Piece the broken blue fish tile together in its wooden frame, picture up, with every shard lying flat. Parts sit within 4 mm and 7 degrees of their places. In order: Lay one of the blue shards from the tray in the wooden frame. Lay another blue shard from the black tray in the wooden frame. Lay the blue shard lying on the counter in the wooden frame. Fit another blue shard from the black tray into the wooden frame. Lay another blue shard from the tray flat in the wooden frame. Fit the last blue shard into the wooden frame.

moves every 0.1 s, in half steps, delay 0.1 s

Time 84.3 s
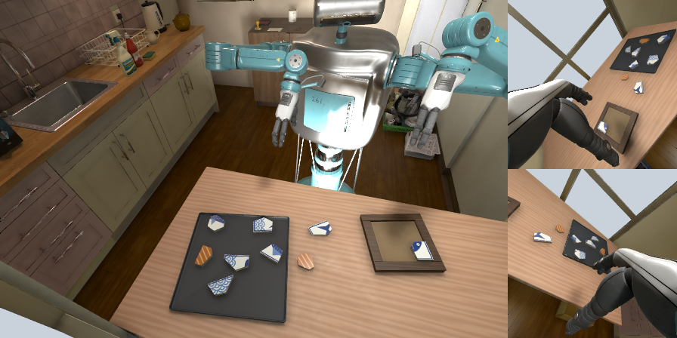C546 R519642424500600500448500415096t515488623i521606624m504606625e465593476 L599613380500600500553500585096t515512623i521394624m504394625e675601403

hold
R500496500 L500496500
R500484502e499508496 L502484502e495494495
R502466502e501508496 L502468502e491484493
R502454502e503500496 L502454502e487476490
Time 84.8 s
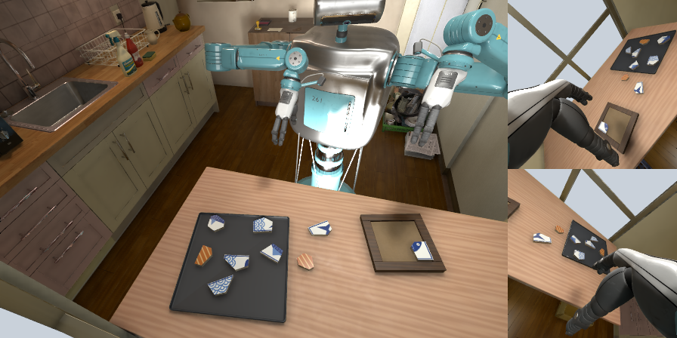C546 R519639424500600500448500415096t515488623i521606624m504606625e465594476 L599609380500600500553500585096t515512623i521394624m504394625e674600402

R500454500e504492499 L502454502e487474490
R500458500e506484503 L500456500e491470495
R500458500e506478503 L498456498e494464497
R500454500e506476503 L500454500e494464497
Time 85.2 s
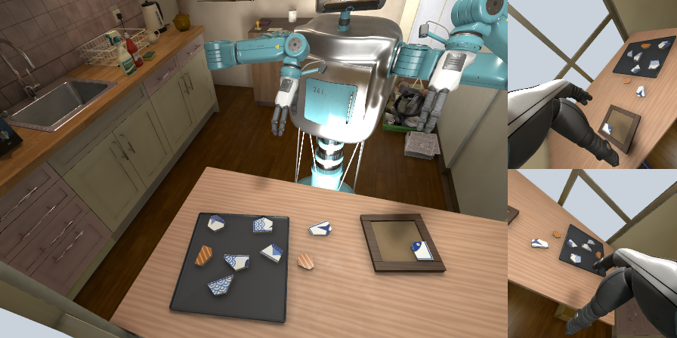C546 R519629424500600500448500415096t515488623i521606624m504606625e466591476 L599599380500600500553500585096t515512623i521394624m504394625e671593401

R500456500e506478503 L500458500e494466499
R500464498e506482503 L500464500e494472499
R500464498e506480503 L498464500e494470499
R500460500e506480503 L498460500e492466499
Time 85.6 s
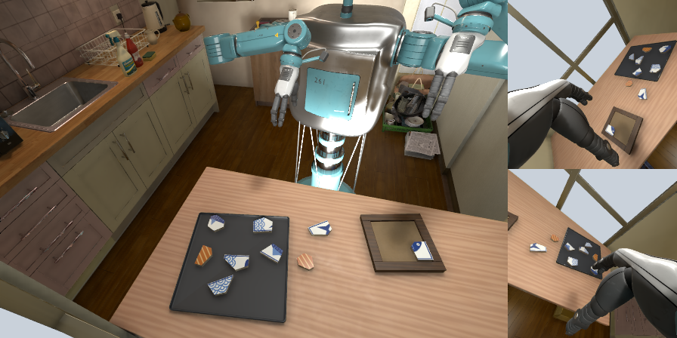C546 R519620424500600500448500415096t515488623i521606624m504606625e468586477 L599591380500600500553500585096t515512623i521394624m504394625e670586400

R500460500e506484501 L500458498e492470497
R498464500e506490499 L500464498e491474495
R498474498e506500499 L498476498e492482497
Re507510497 L498488498e494492497
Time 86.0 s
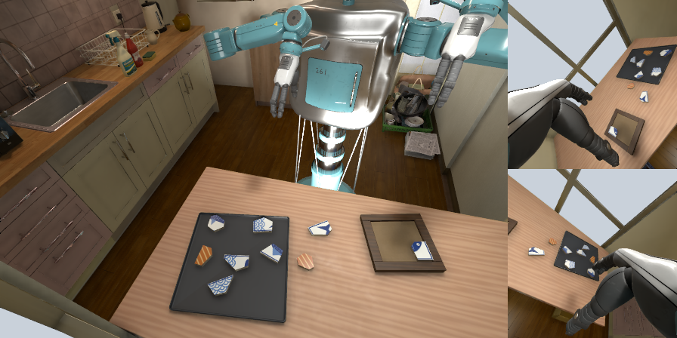C546 R519613424500600500448500415096t515488623i521606624m504606625e469584477 L599583380500600500553500585096t515512623i521394624m504394625e668581399

hold
hold
hold
hold
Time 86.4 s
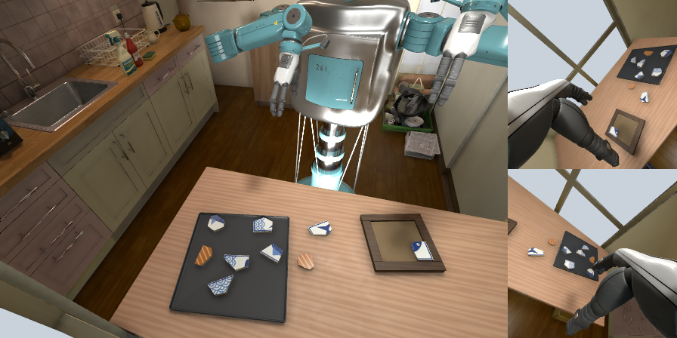C546 R519613424500600500448500415096t515488623i521606624m504606625e469586476 L598583380500600500553500585096t515512623i521394624m504394625e668581399

hold
B502499499
L500500500 B508496494
B518490486
B528484478
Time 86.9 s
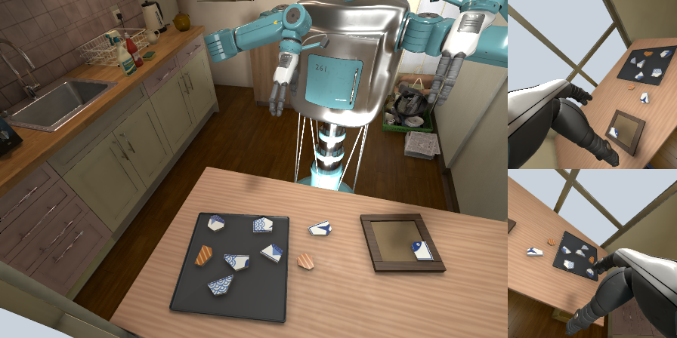C546 R516612424500600500446500416096t515488623i521606624m504606625e465585477 L596583379500600500554500584096t515512623i521394624m504394625e662581395

B536480472
B543476466
B549472462
B553469459
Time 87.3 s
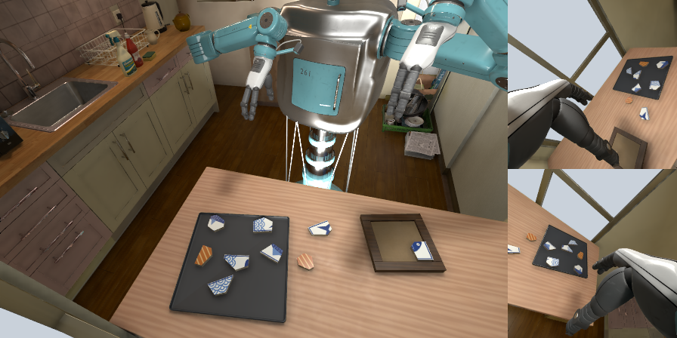C546 R487612420500600500438500422096t515488623i521606624m504606625e444585479 L561583367500600500563500578096t515512623i521394624m504394625e632581378

B555468457
B555468456
B554468457
B552470459
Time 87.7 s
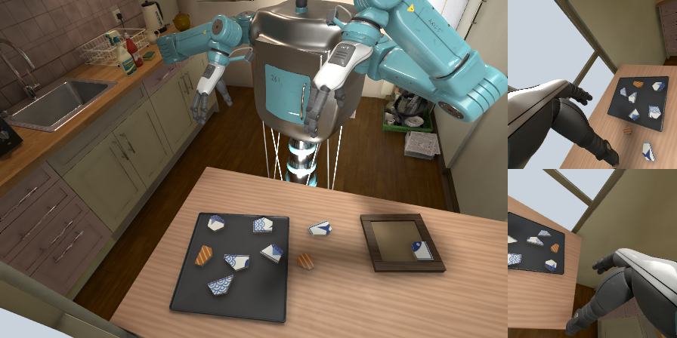C546 R455612421500600500429500430096t515488623i521606624m504606625e416585485 L522583359500600500571500570096t515512623i521394624m504394625e589581360

B547473462
B541476467
B534480473
B526486480
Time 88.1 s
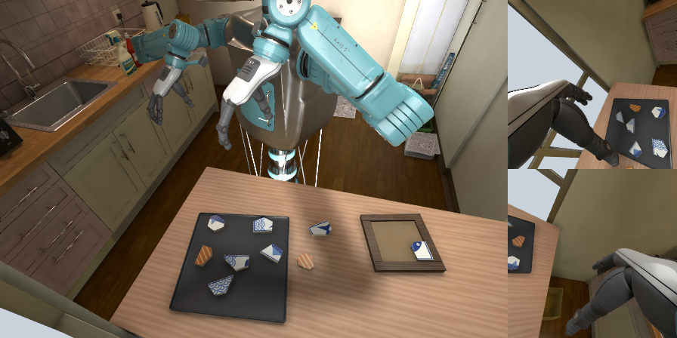C546 R426613425500600500421500438096t515488623i521606624m504606625e396585492 L485583356500600500579500562096t515512623i521394624m504394625e554580350

B516491487
B507496495
hold
hold
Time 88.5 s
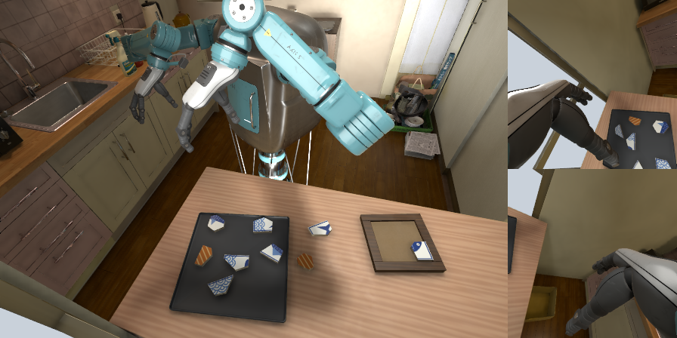C546 R417613427500600500419500441096t515488623i521606624m504606625e391585494 L474583356500600500581500559096t515512623i521394624m504394625e546580348

hold
hold
hold
hold
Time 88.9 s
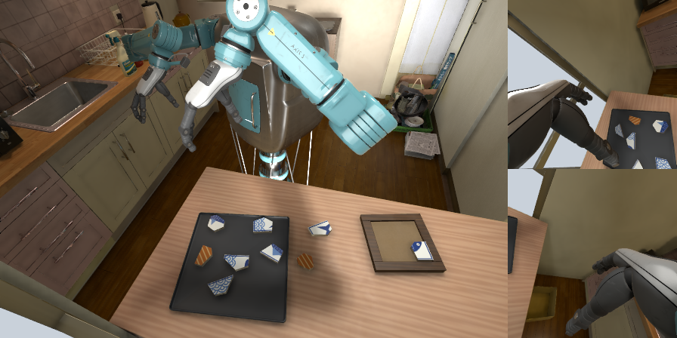C546 R418612427500600500419500441096t515488623i521606624m504606625e391585494 L475583356500600500581500559096t515512623i521394624m504394625e547581348

hold
hold
L496500497500500502500
L490498497497500504500
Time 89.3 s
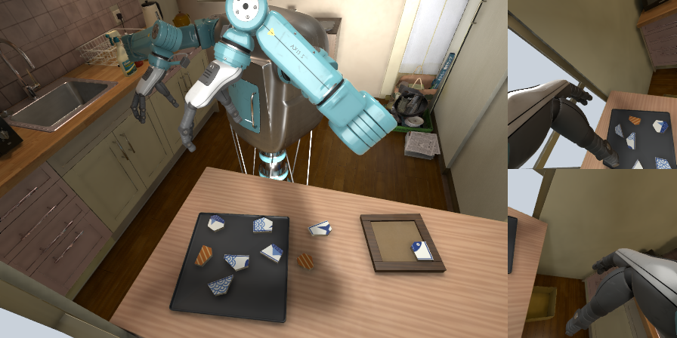C546 R418612427500600500419500441096t515488623i521606624m504606625e391585494 L475583356500600500581500559096t515512623i521394624m504394625e547581348

L483498491495502507500
L475496488492502511500
L468494483488502514500e504500499
L462492482485504518500e508498501
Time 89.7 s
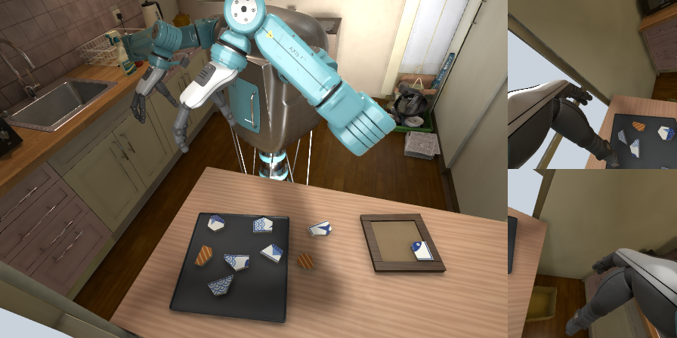C546 R418612427500600500419500441096t515488623i521606624m504606625e391585494 L471582354494600496581508558096t515512623i521394624m504394625e546581348

L458488480481506521500e508500501
L455484475478506523500e506502501
L449480472474508525500e506502501
L447476474470512526500e506502501
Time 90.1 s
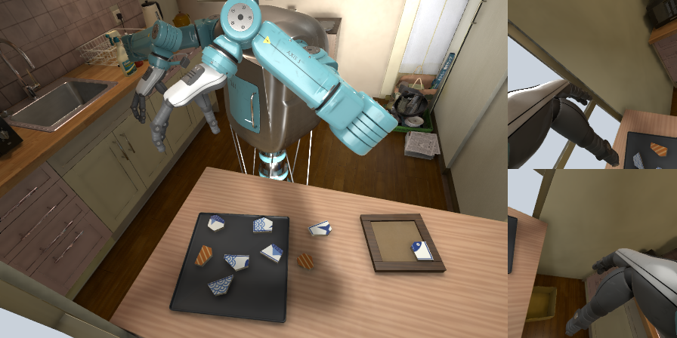C546 R418612427500600500419500441096t515488623i521606624m504606625e391585494 L459578348476595480580531551096t515512623i521394624m504394625e547581348

L447472478464514527500e506504501
L446468482460516528500e506504501
L447466486456520528500e510506501
L448464495452524527500e510506501
